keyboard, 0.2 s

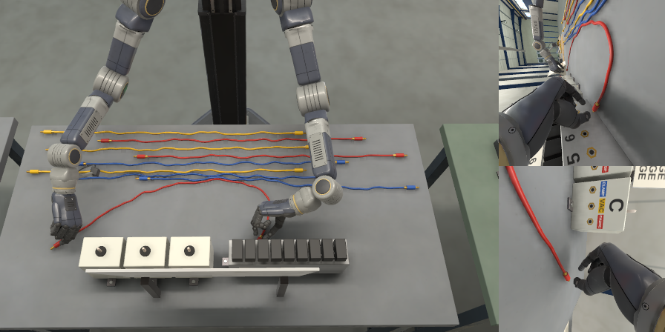R -535 1159 393, -54 68 -49, 64 -4 -77, 7, tips 15 31 124, 15 63 125, 6 43 74, -10 40 66, -22 39 60. L 37 1160 403, -37 68 -63, 88 4 -47, 7, tips 15 -31 125, 16 -62 125, 6 -43 75, -10 -40 66, -21 -39 60. Base. Camera 1202, 0 88 47, 100 0 0

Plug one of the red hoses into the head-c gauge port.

R> a6 f15 w1 L> a1 f16 s2 e1
